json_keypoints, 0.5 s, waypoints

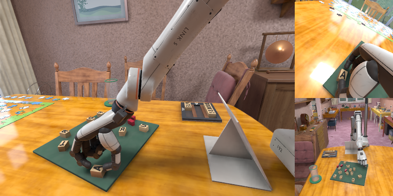R 708 74 27, -1 18 -98, 100 3 -1, 22, tips 24 36 155, 24 97 156, 8 62 105, -14 57 94, -30 56 85. Base. Camera 471 361 376, 23 -91 -35, -97 -23 -4
{"arm": {"points": [709.8, 52.5, 145.0, 687.4, 73.2, 27.1, 729.4, 74.6, 26.9], "thumb": [23.5, 36.3, 155.1], "index": [24.0, 97.1, 156.1], "middle": [8.4, 61.9, 105.4], "ring": [-14.1, 57.4, 93.7], "little": [-30.0, 55.6, 84.8]}, "base": [0.0, 0.0, 0.000]}

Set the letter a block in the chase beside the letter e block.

{"arm": {"points": [709.9, 52.1, 144.1, 691.1, 73.1, 26.1, 726.2, 74.2, 25.9], "thumb": [24.5, 41.3, 154.1], "index": [24.0, 92.1, 156.1], "middle": [8.3, 62.0, 105.5], "ring": [-14.1, 57.3, 93.4], "little": [-30.0, 55.7, 84.6]}, "base": [-0.2, 0.0, 0.000]}
